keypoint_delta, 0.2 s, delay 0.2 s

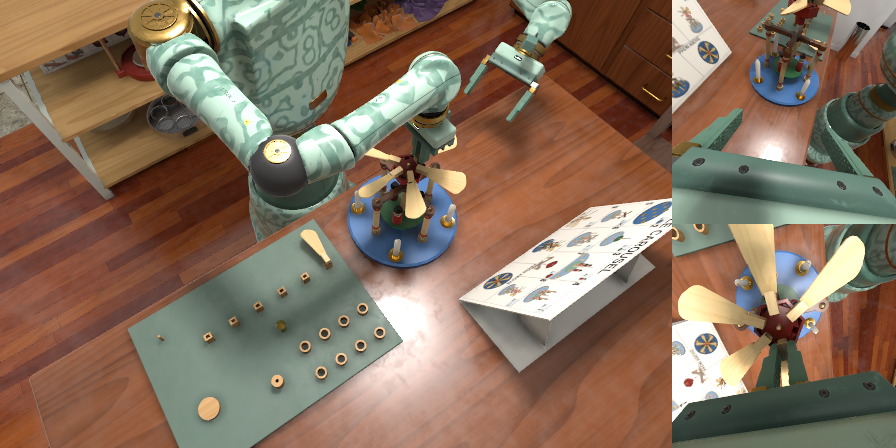R 134 763 570, 2 100 3, -55 -2 83, 11. L 314 820 753, -56 63 -54, -69 0 72, 110. Base. Camera 1765, -4 88 48, 100 5 0

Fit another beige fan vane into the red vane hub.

R500504501494499508506499490 L500500500
